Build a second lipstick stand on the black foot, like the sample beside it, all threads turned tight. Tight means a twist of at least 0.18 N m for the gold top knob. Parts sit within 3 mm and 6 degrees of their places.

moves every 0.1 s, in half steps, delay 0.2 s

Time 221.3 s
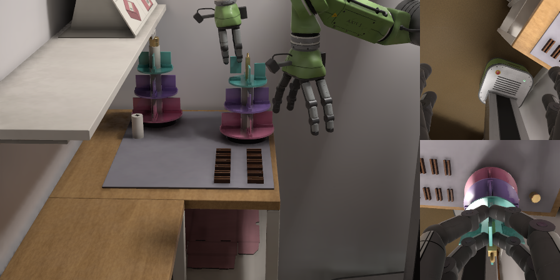C522 R514623703512599501495500600000t518493646i518506646m482509646r482492647e581568719 L547624589500600500456500590126t518574647i518426647m482426647r482574647e614581621

R502510502
hold
hold
R502498500
hold
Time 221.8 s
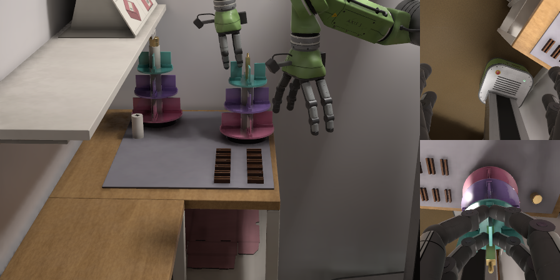C522 R514625703513599501495500600000t518493646i518506646m482509646r482492647e581570719 L547624589500600500456500590126t518574647i518426647m482426647r482574647e614581621

R500502500
R500506500
R500508500
R500506500
R500504502
Rm500495498
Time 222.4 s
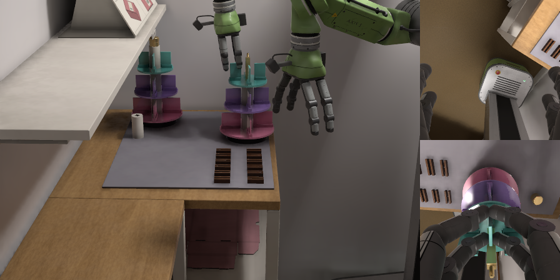C522 R513627703513599501495500600000t518493646i518506646m482509646r482492647e581570718 L547624589500600500456500590126t518574647i518426647m482426647r482574647e614581621

Rt500500499i500499499m500498499r500503499
Rt500495500i500505500m500503500r500497499
R502498500t500492501i500509501m500506500r500493500
Rt500493501i500508501m500506500r500492500
hold
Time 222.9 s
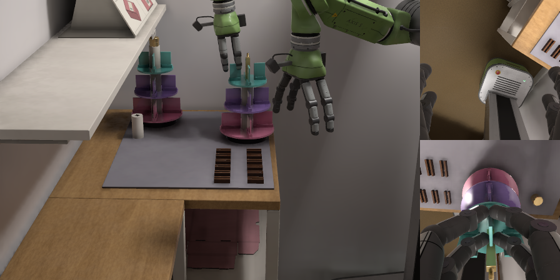C522 R513627703513599501495500600002t518490646i518508646m482510646r482491646e580570718 L547624589500600500456500590126t518574647i518426647m482426647r482574647e614581621

Rm500502500r500497500
hold
hold
hold
hold
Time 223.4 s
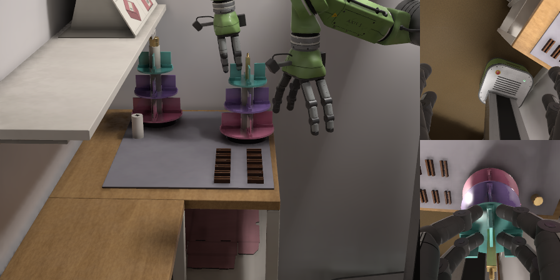C522 R513627703513599501495500600014t518485647i518515647m482515646r482484646e580570718 L547624589500600500456500590126t518574647i518426647m482426647r482574647e614581621

hold
hold
hold
R504482502
R502468502500504500500t500497500i500503500m500503500r500498500
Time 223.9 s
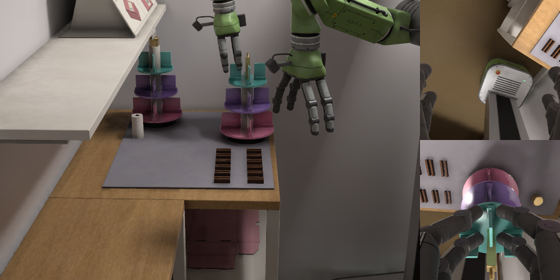C522 R513627703513599501495500600014t518485647i518515647m482515646r482484646e580570718 L547624589500600500456500590126t518574647i518426647m482426647r482574647e614581621

R492462502500516498500t500492500i500508500m500508500r500492500
R480468503500530496500t500487500i500514500m500513500r500487500
R466478502498550494500t500488500i500513500m500513500r500487500
R456488501498566492500
R452496499498576492500
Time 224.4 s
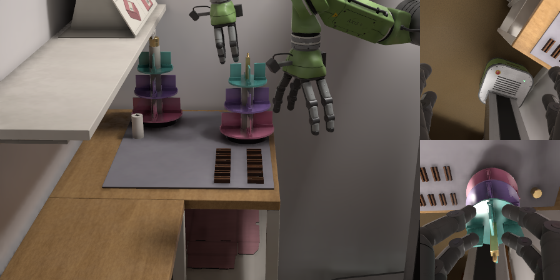C522 R510620703515599498510500599033t518475647i518524647m482524647r482476647e578567718 L547624589500600500456500590126t518574647i518426647m482426647r482574647e614581621

R454502497498580494500
R456506497496582494500
R458508497494582494500
R458512495492582497500
R457516493492582497500
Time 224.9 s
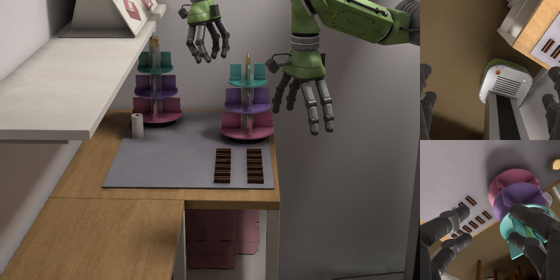C522 R497620702516597484572500569044t518470647i518530647m482531647r482469647e565569720 L547624589500600500456500590126t518574647i518426647m482426647r482574647e614581621

R458520495492584499500
R458522495492584501500
R460524495490582501500
R460526495490582503500
R458530495490584505500
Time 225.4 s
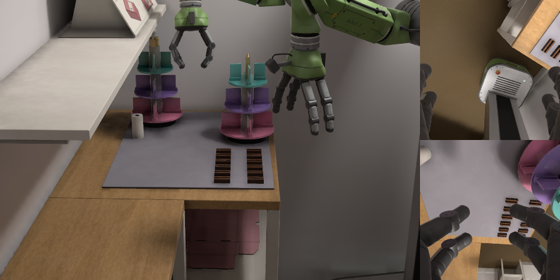C522 R485625699501595470600500501044t518470647i518530647m482531647r482469647e561579722 L547624589500600500456500590126t518574647i518426647m482426647r482574647e614581621

R458532495490584505500e522524497
R456536497490582507500e520522493 Le498496500
R454538499493582508500
R452544501493584510500
R448546503495584512500
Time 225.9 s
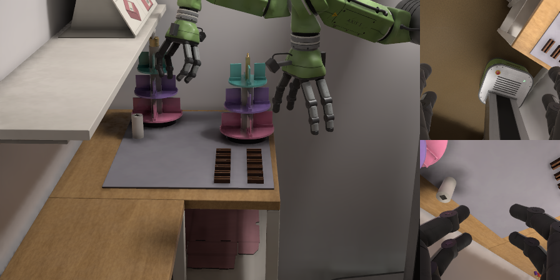C522 R473634698475592471575499433044t518470647i518530647m482531647r482469647e564587722 L547624589500600500456500590126t518574647i518426647m482426647r482574647e614581621

R446552507497584512500
R442558510497582512500
R445566515499574514500
R451570517501564512500
R467562514503542510500
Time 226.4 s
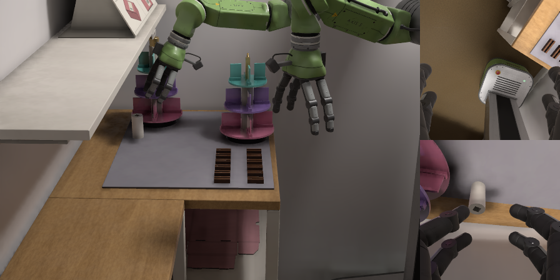C522 R456649701453588497503499400044t518470647i518530647m482531647r482469647e562589716 L547624589500600500456500590126t518574647i518426647m482426647r482574647e614581621

R483546509502522506500
R496526506502510504500
hold
hold
hold
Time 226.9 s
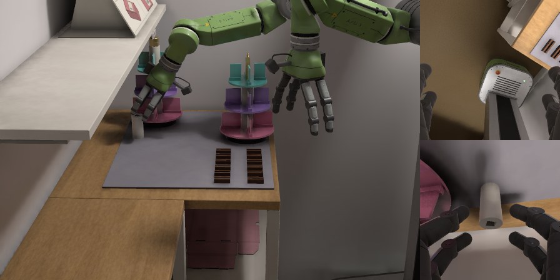C522 R450660704449586509481500402044t518470647i518530647m482531647r482469647e555585713 L547624589500600500456500590126t518574647i518426647m482426647r482574647e615581621

R504508498e488484497
R504518496500498498500e484478495
R502522498
R504522500
R502516500
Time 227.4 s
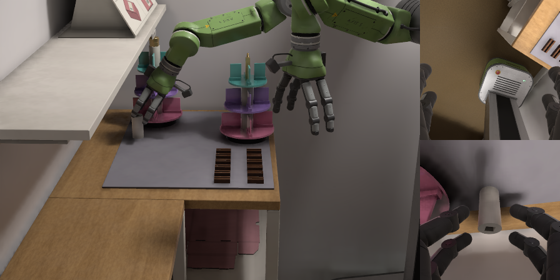C522 R451663703450586509482500402044t518470647i518530647m482531647r482469647e553582713 L547624589500600500456500590126t518574647i518426647m482426647r482574647e615580621

R504514500
hold
R506500502
hold
Rt500506500i500494500m500495500r500505500
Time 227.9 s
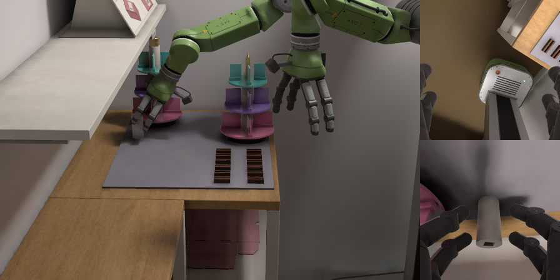C522 R451666703450586509482500402044t518470647i518530647m482531647r482469647e551579712 L547624589500600500456500590126t518574647i518426647m482426647r482574647e615580621

Rt500511500i500489500m500489500r500511500
Rt500505499i500493498m500494499r500506499
Rt500514495i500478492m500479493r500521493
Rt500503500i500497500m500497500r500503500
Rt500505499i500494499m500492498r500508498
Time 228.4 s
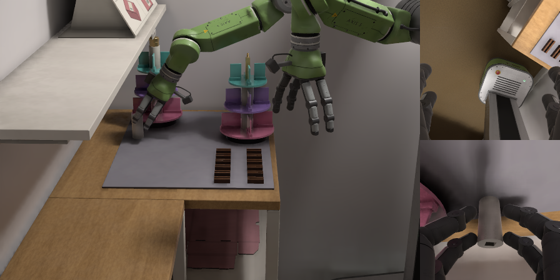C522 R451666703450586509482500402028t518478646i518521646m482523646r482477646e551580712 L547624589500600500456500590126t518574647i518426647m482426647r482574647e615580621

Rt500510496i500486494m500477491r500523491
Rt500519491i500474486m500467484r500533484
Rt500512494i500482491m500473488r500528488
Rt500489505i500516507m500498501r500502501
Rt500488505
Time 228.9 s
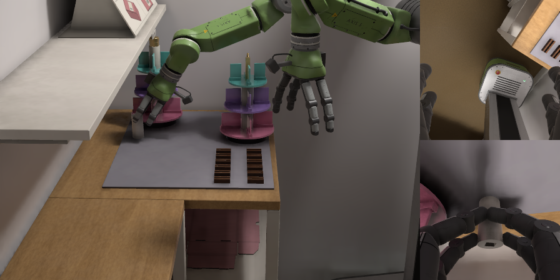C522 R451667703450586509482500402000t518492641i518503639m482521645r482479645e551580712 L547624589500600500456500590126t518574647i518426647m482426647r482574647e615580621

Rt500490504r500503501
Rm500496500
Rm500495500r500505500
R502496502r500506499
R504488500m500494499
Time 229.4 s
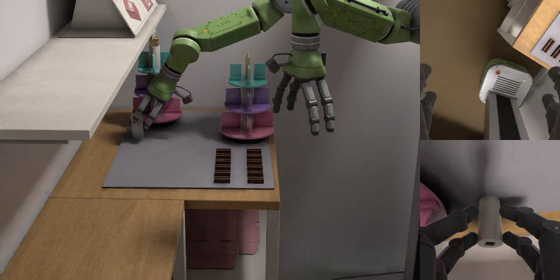C522 R451666703450586509482500402022t518481646i518519646m482522647r482478648e551580712 L547624589500600500456500590126t518574647i518426647m482426647r482574647e615580621

R506474498500502500500r500507498
R517458491500508502500m500493498
R535446486500516502500m500492498r500508498
R558444490500524500500
R568444498500530500500m500491497
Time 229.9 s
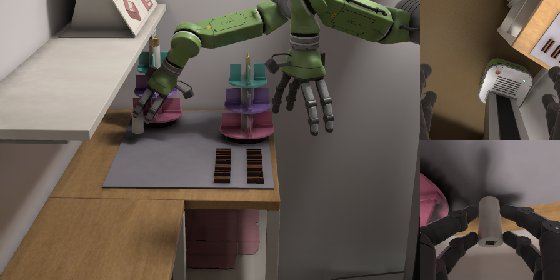C522 R454659702450586512477500403023t518481646i518519646m482522648r482478648e559586712 L546624589500600500456500590126t518574647i518426647m482426647r482574647e615580621

R562458504500528500500r500509497
R546472503500522500500
R526486504502512500500m500490496
Rr500510496
hold
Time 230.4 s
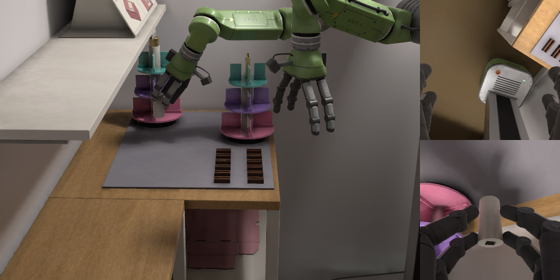C522 R467650702453586521458499409023t518481646i518519646m482522647r482478647e570593712 L547624589500600500456500590126t518574647i518426647m482426647r482574647e614580621

Rm500489496r500511496
hold
Rr500512496
Rm500488496 B499501499
Rr500513496 B499502498
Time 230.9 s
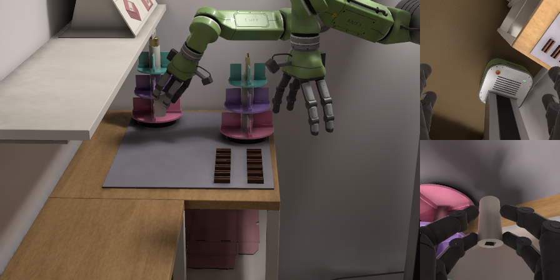C522 R467650702453586522458500409023t518481646i518519646m482521647r482478647e570593712 L547624589500600500456500590126t518574647i518426647m482426647r482574647e615580621

R502498500m500487496 B498504496
B497506494
Rr500514496 B496507492
Rm500486496 B496508490
Rr500515496 B496508489
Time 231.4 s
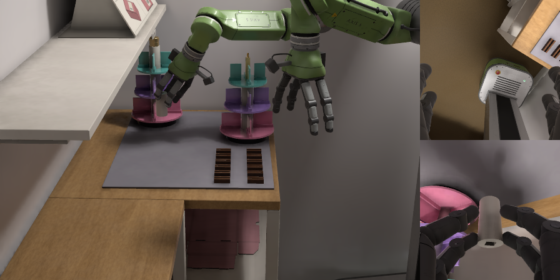C522 R469650703454586523456500410023t518481646i518519646m482521647r482479647e572593711 L547624589500600500457500591126t518574647i518426647m482426647r482574647e615580619

Rm500485496 B496509489
Rr500515495 B495509489
Rm500484495r500515495 B495509489
Rr500516495 B495509489
B496509490
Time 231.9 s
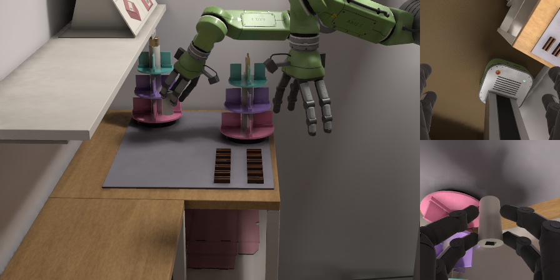C522 R473650705455586524453500412023t518481646i518519646m482521647r482479647e576593710 L546624589500600500461500592126t518574647i518426647m482426647r482574647e615580617

Rm500483494r500517494 B496508490
B497507492
B497505493
Rm500482494 B498504495
Rr500518493
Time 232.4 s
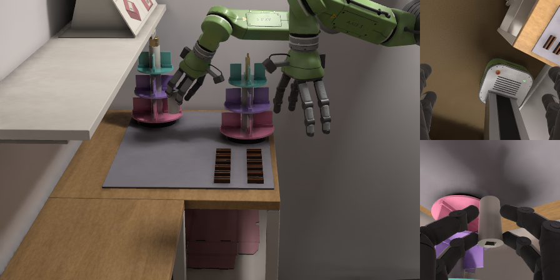C522 R476650707455586526450500413023t518481646i518519646m482521647r482479647e580593708 L546624588500600500464500593126t518574647i518426647m482426647r482574647e616580614

hold
Rm500481493
Rr500518493
Rr500519493
Rm500480493
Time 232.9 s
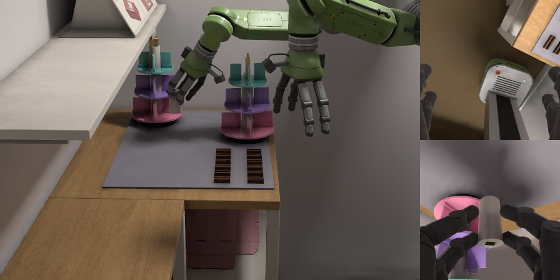C522 R477650708456586526450500414023t518481646i518519646m482521647r482479647e581593708 L545624588500600500465500594126t518574647i518426647m482426647r482574647e616580613

hold
Rm500480492
Rm500479492r500520492
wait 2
R512482498500504500500
R526462496500510500500m500478491r500521492
R541438491500518500500
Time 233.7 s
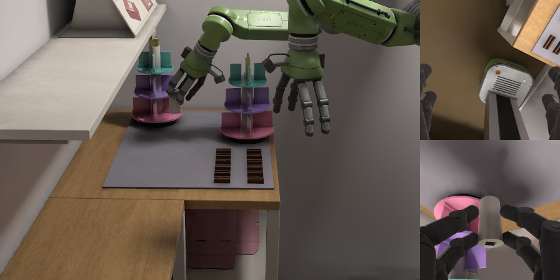C522 R478649708456586527449500414023t518481646i518519646m482521647r482479647e581593708 L545624588500600500465500594126t518574647i518426647m482426647r482574647e616580613

R553422490500524500500
R563404486500528500500m500477491r500522491
R570394485500532500500
R574390484502536500500
R578394484502538500500
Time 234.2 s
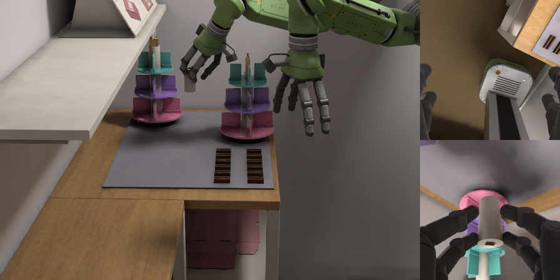C522 R490630705461586534434499425023t518481646i518519646m482521647r482479647e586593706 L546624588500600500465500594126t518574647i518426647m482426647r482574647e616580613

R584400481500540500500m500476490r500523491
R590408482500544498500
R592432481500546498500
R589458484502544500500r500523490
R573486488502536498500m500475490r500524490
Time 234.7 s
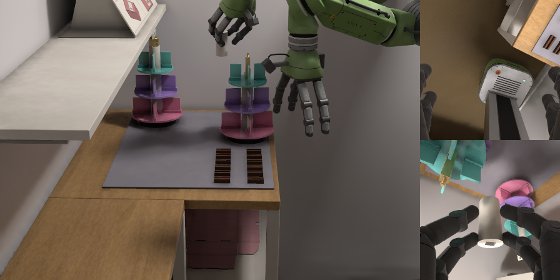C522 R514604700476585546411499455023t518481646i518519646m482521647r482479647e592583701 L545624588500600500465500594126t518574647i518426647m482426647r482574647e616580613

R554504495502526498500
R530508499500514498500
R512504502m500475489
Rm500474489
Rr500525489
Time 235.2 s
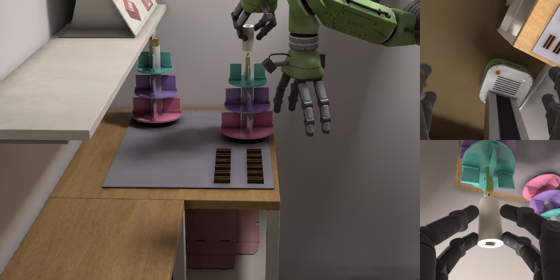C522 R526603698485585550404499473023t518481646i518519646m482521647r482479647e599574702 L546624588500600500465500594126t518574647i518426647m482426647r482574647e616580613

hold
hold
hold
Rm500473488r500526489
R503500504
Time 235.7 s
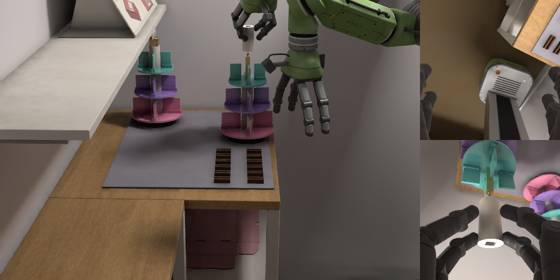C522 R526603699486585550404499473023t518481646i518519646m482521647r482479647e599574702 L546624588500600500465500594126t518574647i518426647m482426647r482574647e616580613

hold
R502498502m500472488
hold
R502504500r500527488
R502514500500498500500
R502520500498498500500e502512502
R502522500498498500500m500471487e505508503
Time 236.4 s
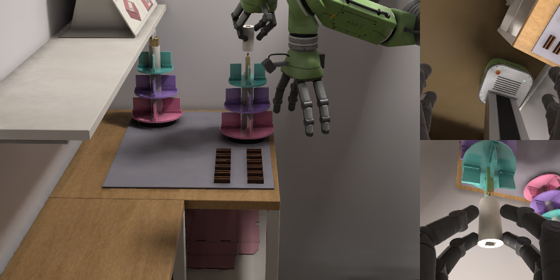C522 R526604699486585550404500473023t518481646i518519646m482521647r482479647e599575702 L546624588500600500465500594126t518574647i518426647m482426647r482574647e616580613

R502522502e505508503
R502520502r500528487e502508502
R502514502
Rm500470487
hold
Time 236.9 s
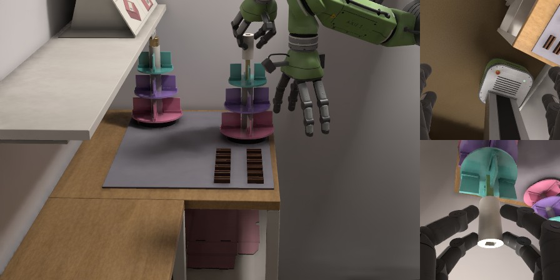C522 R526609698485586549404499472023t518481646i518519646m482521647r482479647e600577703 L546624588500600500465500594126t518574647i518426647m482426647r482574647e616580613

Rr500529487
hold
R502506502m500470486
R502520502m500469486e502508502
R502536502500498500500e505512503
R504550501
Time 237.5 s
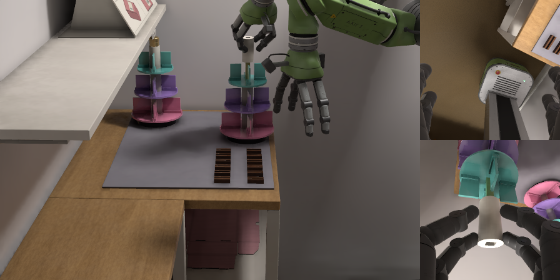C522 R525612698485586549404499472023t518481646i518519646m482521647r482479647e600579703 L546624588500600500465500594126t518574647i518426647m482426647r482574647e616580613

R504550501r500530486
R502540502498500500500
R502528502m500468485
R502516502
R502508502
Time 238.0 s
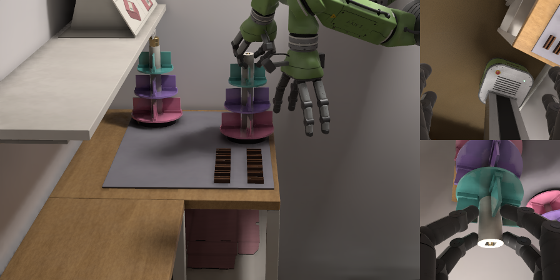C522 R526623699485586549404500471023t518481646i518519646m482521647r482479647e602584704 L545624588500600500465500594126t518574647i518426647m482426647r482574647e616580613

Rr500531486
hold
Rm500467484
hold
Rt500494500i500506500m500473487r500525487
Rt500489500i500511500m500479489r500519489
Rm500481489r500517490
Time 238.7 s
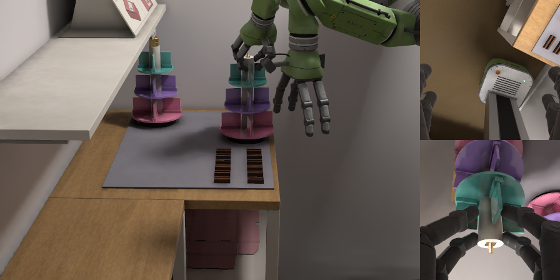C522 R526624698485586549404499471025t518479646i518520646m482521647r482479647e602585704 L546624588500600500465500594126t518574647i518426647m482426647r482574647e616580613

Rm500483490r500516491
Rm500485492r500515493
Rm500486494r500513494
Rm500488495r500512495
Rm500489496r500510496
Rm500491497r500508498
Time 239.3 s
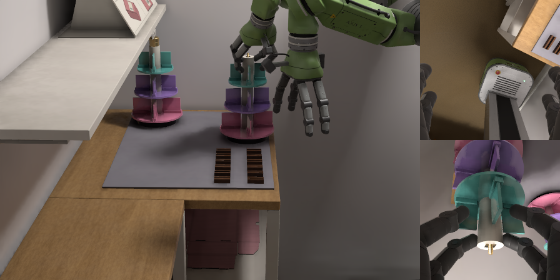C522 R526625699485586549404500471044t518470646i518530646m482521644r482479644e602585704 L545624588500600500465500594126t518574647i518426647m482426647r482574647e616580613

Rm500492498r500507499
Rm500494499r500505499
Rm500496500r500504500
Rm500497500r500502500
Rm500499501r500501501
Rm500500501r500499501
Rm500501501r500498501
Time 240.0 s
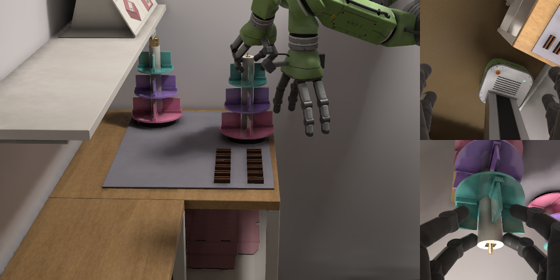C522 R526624699485586549404500471044t518470646i518530646m482522645r482477645e602585704 L546624588500600500465500594126t518574647i518426647m482426647r482574647e616580613

Rm500503501r500497501
Rm500504501r500495501
R502490502m500506500r500494500
R502474502m500505500r500495500
R501458504498494500500t500501500r500498500
R500446510496486499500
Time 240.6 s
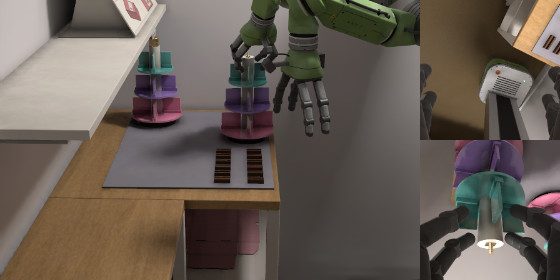C522 R526624699485586549404499471044t518470646i518530646m482527646r482472646e602585704 L546624588500600500465500594126t518574647i518426647m482426647r482574647e616580613

R498444527493470497500
R497452543489450494500
R495464559486434490500
R493478568486426488500
R493496572486422486500
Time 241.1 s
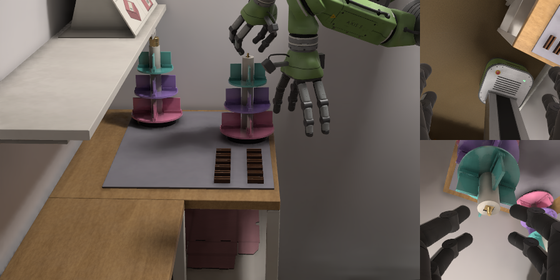C522 R524611704476590537416500446044t518471646i518530646m482530646r482470646e607582710 L546624588500600500465500594126t518574647i518426647m482426647r482574647e616580613

R493508570490422485500
R495520568492420485500e506494525
R498530563496420485500e498488523 Le500500500
R501542559497420484500
R502550552499420484500
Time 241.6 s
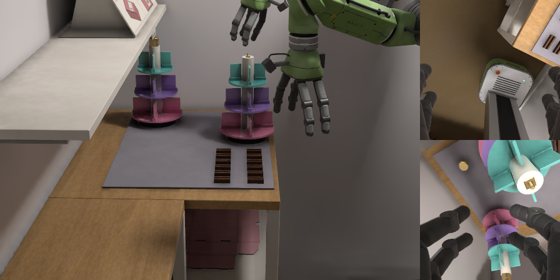C522 R522612722473596507471499404044t518471646i518530646m482530646r482470646e610581718 L546624588500600500465500594126t518574647i518426647m482426647r482574647e616580613

R503558546502420486500
R504566540506420487500
R505580530508418487500
R507590519508418487500
R508602511510422488500
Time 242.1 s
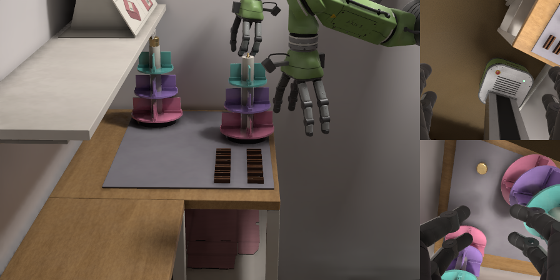C522 R523626733485599494535499406044t518471646i518530646m482530646r482470646e606580722 L546624588500600500465500594126t518574647i518426647m482426647r482574647e616580613

R509612503511426492500
R507614495512438496500
R507604491508456499500
R504584489506474499500
R503560493504488501500
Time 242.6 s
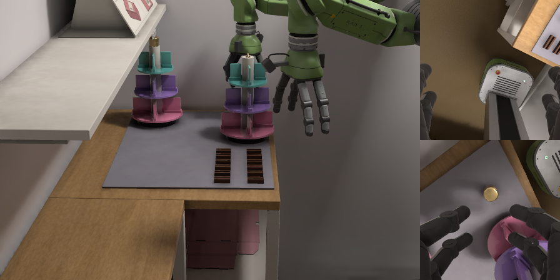C522 R524656735500600498588499453044t518471646i518530646m482530646r482470646e600586722 L545624588500600500465500594126t518574647i518426647m482426647r482574647e616580613

R503536495502494502500
R504514497
hold
hold
hold
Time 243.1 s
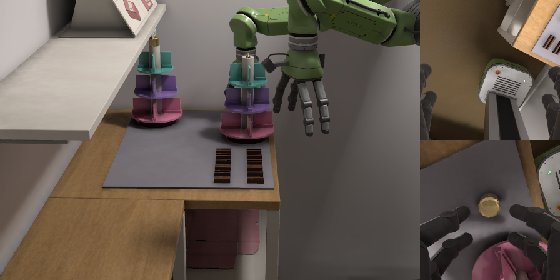C522 R525668734501600500592499461044t518471646i518530646m482530646r482470646e599589722 L546624588500600500465500594126t518574647i518426647m482426647r482574647e616580613

hold
hold
R500500500
hold
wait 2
R502506498
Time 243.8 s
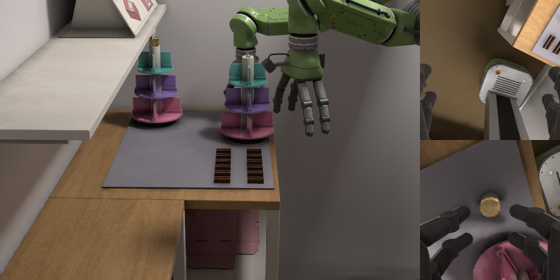C522 R525668734500600500592500461044t518471646i518530646m482530646r482470646e599589722 L545624588500600500465500594126t518574647i518426647m482426647r482574647e616580613

R501516496500502502500
R501522496
R502522498
R502520500
R502516500
hold
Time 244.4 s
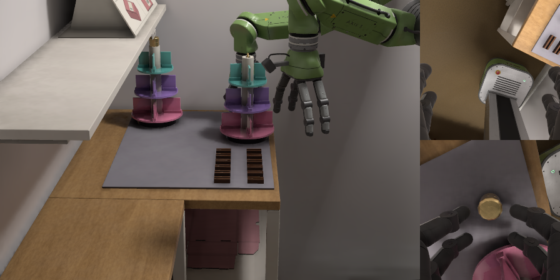C522 R525673733500600500592500460044t518471646i518530646m482530646r482470646e599591722 L546624588500600500465500594126t518574647i518426647m482426647r482574647e616580613

hold
R502498502
Rt500505500i500495500m500495500r500505500
Rt500510500i500489500m500489500r500511500
Rt500511500i500488500m500489500r500512500
